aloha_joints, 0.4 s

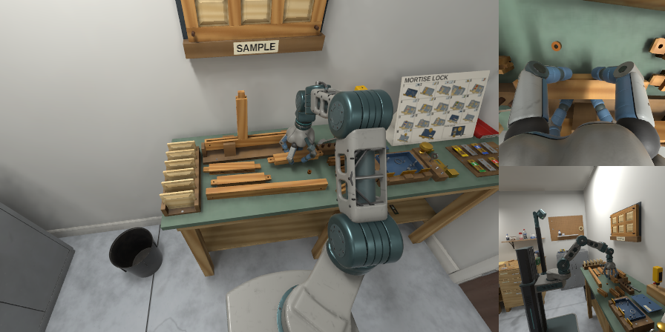R joints 46 -44 36 88 0 56 -50, 618 -135 -1, 1 0 -100, 67 74 1, 53, tips 0 -36 156, 36 0 157, 0 36 156, -36 0 157. Torso joints 555. Base. Head -9 49. Camera 17 151 655, 65 -10 -75, -15 -99 0
[0.806, -0.769, 0.627, 1.528, -0.007, 0.980, -0.867, 0.33, 0.000, -0.036, 0.156, 0.036, 0.000, 0.157, 0.000, 0.036, 0.156, -0.036, 0.000, 0.157, 0.555, 0.000, 0.000, 0.000, -0.149, 0.848]

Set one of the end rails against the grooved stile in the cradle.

[0.797, -0.756, 0.587, 1.510, -0.007, 1.041, -0.869, 0.24, 0.000, -0.015, 0.147, 0.000, 0.000, 0.139, 0.000, 0.002, 0.140, -0.002, 0.000, 0.140, 0.555, 0.000, 0.000, 0.000, -0.150, 0.848]
